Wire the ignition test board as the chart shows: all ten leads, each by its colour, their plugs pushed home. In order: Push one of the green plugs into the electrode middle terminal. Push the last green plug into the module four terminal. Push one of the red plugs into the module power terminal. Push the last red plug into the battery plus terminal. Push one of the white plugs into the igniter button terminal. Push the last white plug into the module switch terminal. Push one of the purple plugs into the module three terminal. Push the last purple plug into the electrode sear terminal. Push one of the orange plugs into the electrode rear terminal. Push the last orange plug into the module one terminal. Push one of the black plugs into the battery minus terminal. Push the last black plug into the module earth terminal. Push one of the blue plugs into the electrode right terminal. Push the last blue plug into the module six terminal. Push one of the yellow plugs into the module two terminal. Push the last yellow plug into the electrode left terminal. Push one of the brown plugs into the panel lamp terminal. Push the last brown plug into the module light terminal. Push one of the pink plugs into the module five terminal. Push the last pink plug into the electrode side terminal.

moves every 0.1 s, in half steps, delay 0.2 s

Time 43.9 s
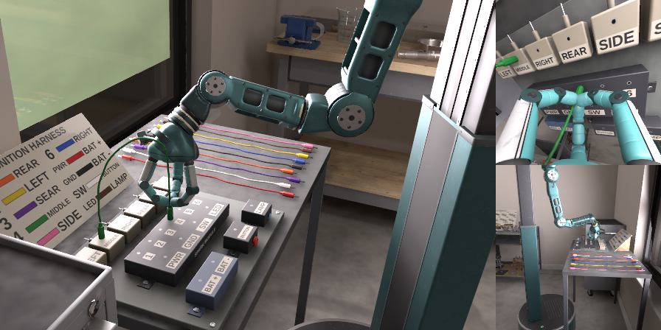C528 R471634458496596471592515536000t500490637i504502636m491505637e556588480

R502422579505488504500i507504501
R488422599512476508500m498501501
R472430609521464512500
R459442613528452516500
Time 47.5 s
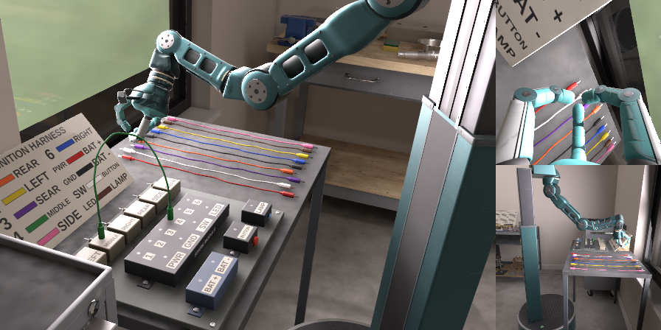C528 R436636536450586512479475594013t500484637i513507636m487508637e517591512

hold
hold
hold
hold
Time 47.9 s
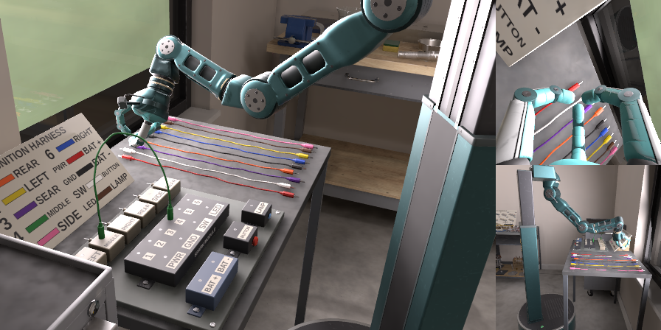C528 R436636536450586512479475594013t500484637i513507636m487508637e517594512

hold
R500492500e500492500
R501478498e500476500
R500460500e500460500
R501448498e498454499
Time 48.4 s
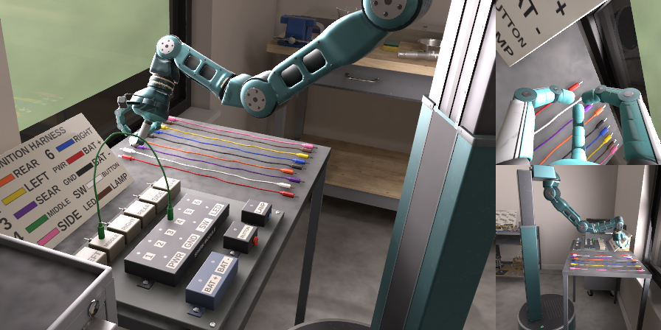C528 R436634536450586512479475594013t500484637i513507636m487508637e517592512

R500444500e497452501
R500448500e498454499
R500456500e500456500
R500462500e500456500
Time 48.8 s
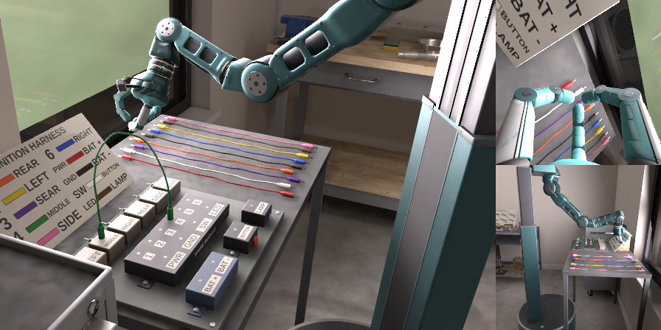C528 R436622536450586512479475594013t500484637i513507636m487508637e516582512

R500474500e501462498
hold
hold
hold
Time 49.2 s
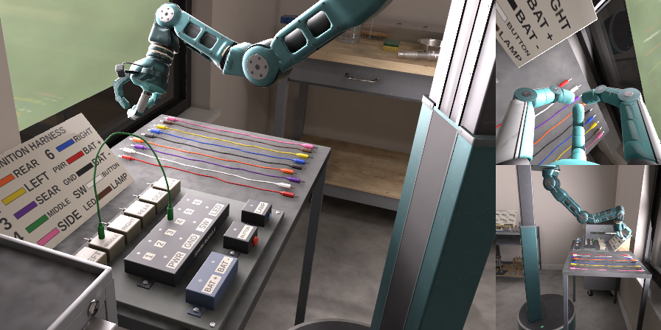C528 R436618536450586512479475594013t500484637i513507636m487508637e517575512

hold
hold
R504498497500506500500
R509504495500512500500
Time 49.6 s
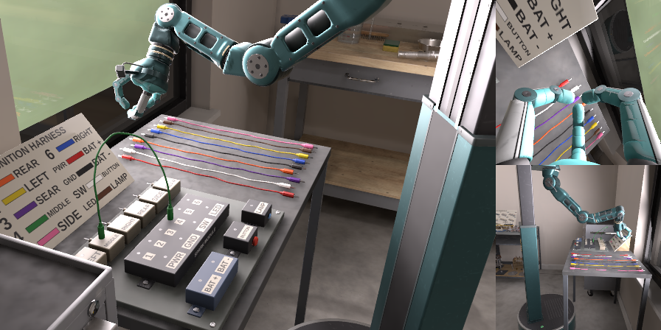C528 R436618536450586512480475595013t500484637i513507636m487508637e517575512

R517538493501524498500
R521572493501530498500
R519580493500526500500
R512568497502518501500
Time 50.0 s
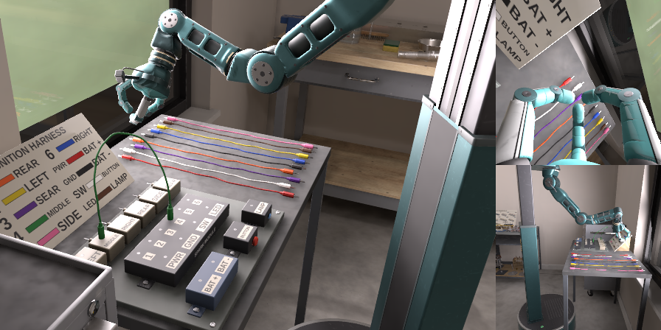C528 R439625535453586520493474596013t500484637i513507636m487508637e521581508

R507548499502510501500
R503530499
R500512500
hold
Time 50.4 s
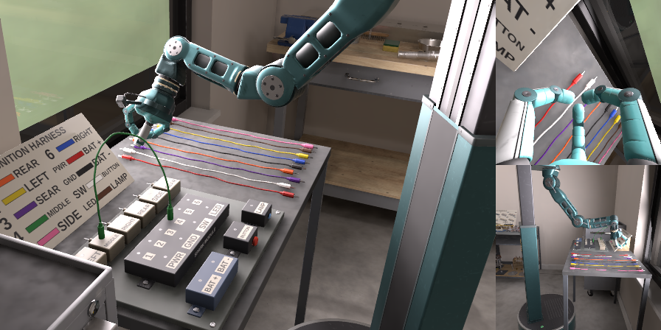C528 R440636534454586524502474596013t500484637i513507636m487508637e525584505

hold
R494510504
R488524507
R483540512500498500500
R481550511
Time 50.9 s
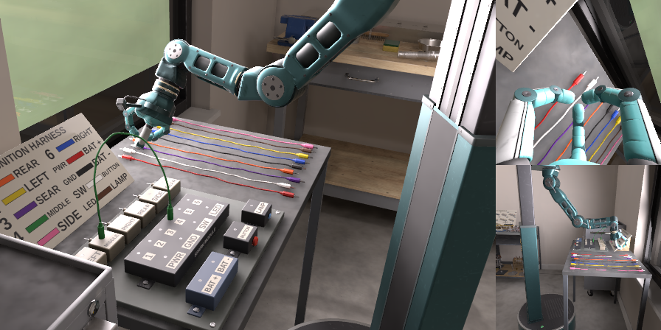C528 R440638535454586524502474596013t500484637i513507636m487508637e523583506

R480548510
R481540507
R485528504
R488520503
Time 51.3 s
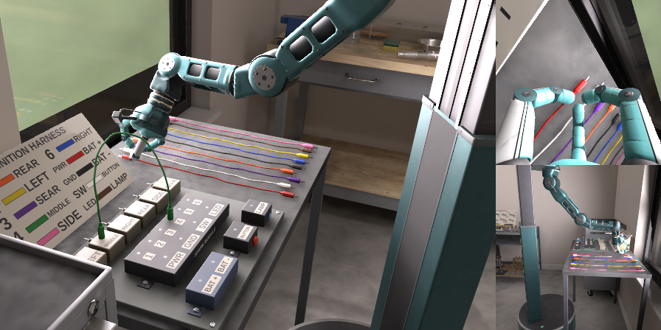C528 R435648537454586524501474596013t500484637i513507636m487508637e518577509

R490512502
R492506503
hold
R497502501
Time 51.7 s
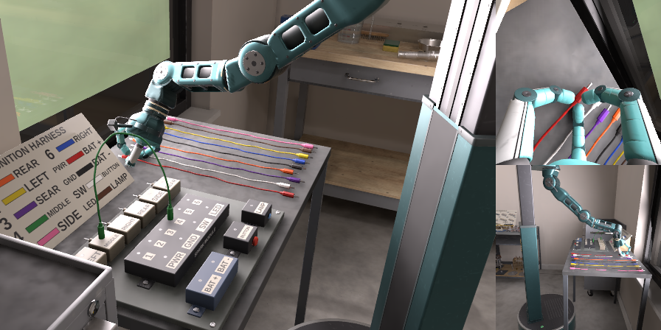C528 R433651538454586524501474596013t500484637i513507636m487508637e513572511

hold
hold
hold
Rt500506500i496498500m504498500
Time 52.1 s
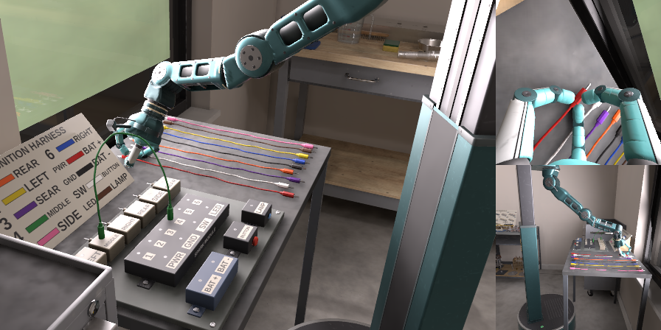C528 R433651538454586524501473596013t500484637i513507636m487508636e512571512

hold
Rt500505500i501500500m501500500
Rt500503497i496498498m505497496
Rt500504496i495497497m507496495
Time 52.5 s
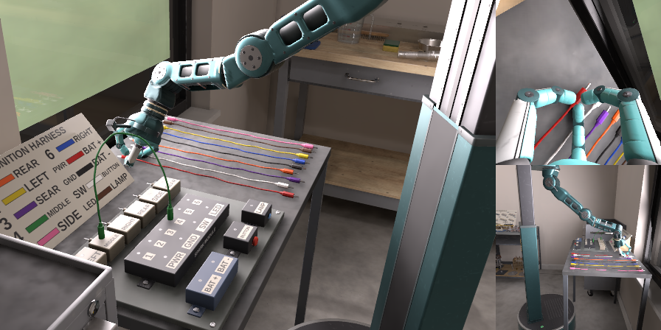C528 R433651538454586524501473596009t500488638i511506636m488507638e512571512

Rt500505496m508496495
R501500498i495497498
R501498498t500506496i496498499m508495495
R500490500t500505496m507496495
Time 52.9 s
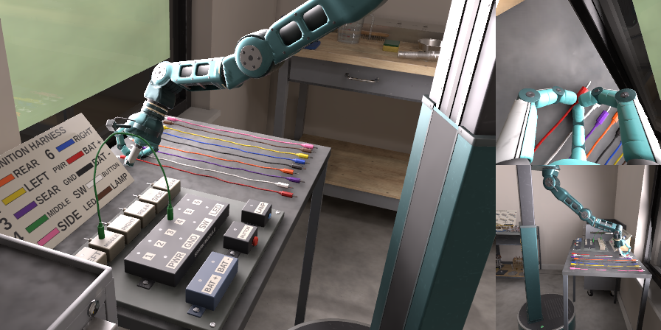C528 R433651538454586524501474596005t500488637i507504633m489506637e513571512

R500476500t500506496i497498498m508496494
R500464500
R500454500i496498498
R500452500
